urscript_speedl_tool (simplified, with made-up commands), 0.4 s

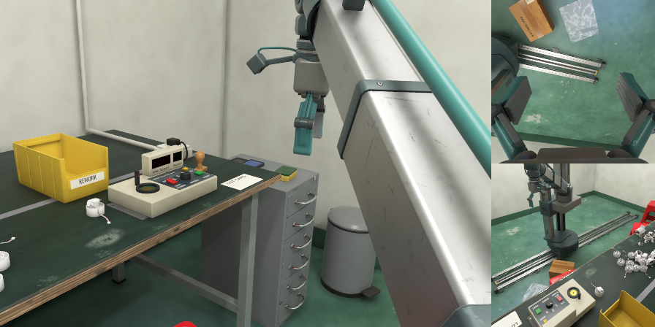R 107 176 639, 0 100 0, 31 0 95, 96. Base. Camera 473, 1 31 95, 100 -5 0

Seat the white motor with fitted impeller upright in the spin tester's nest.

speedl(in_tool([0.000, 0.000, 0.000, 0.00, 0.00, 0.00]), a=5)
rq_move(0)
set_base([-0.085, -0.285, 0.402])
